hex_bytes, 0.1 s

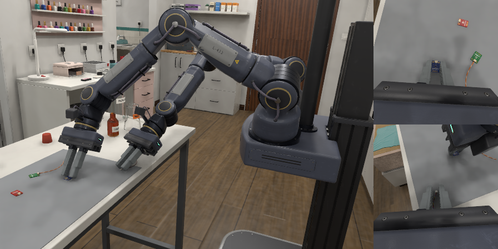R -167 397 801, -52 54 -66, -78 0 62, 13. L -300 396 737, -20 81 -55, -94 0 33, 17. Camera 412, 2 31 95, 100 -5 0

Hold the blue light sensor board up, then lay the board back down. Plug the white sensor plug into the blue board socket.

802804801800800800FF3800800800800800800FF3
